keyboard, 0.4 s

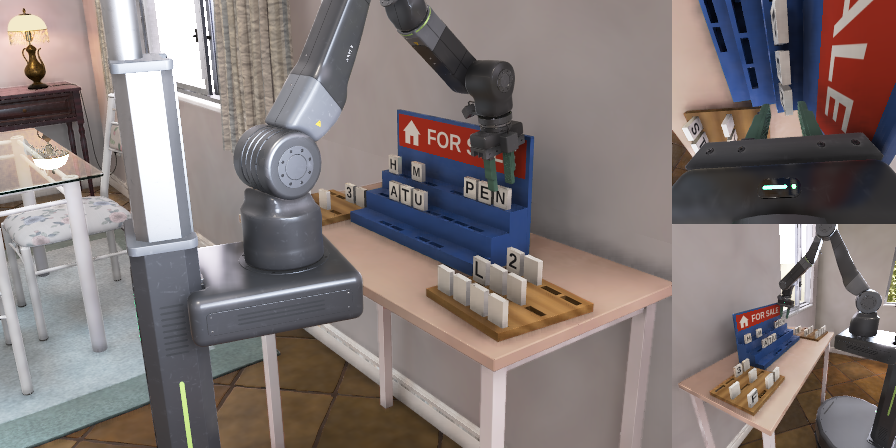R 335 431 1475, 14 99 9, 83 -16 53, 39. Base. Camera 1391, -2 33 94, 100 5 0

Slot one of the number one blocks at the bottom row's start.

> d12 f20 s61 k2 e2 j3 x5
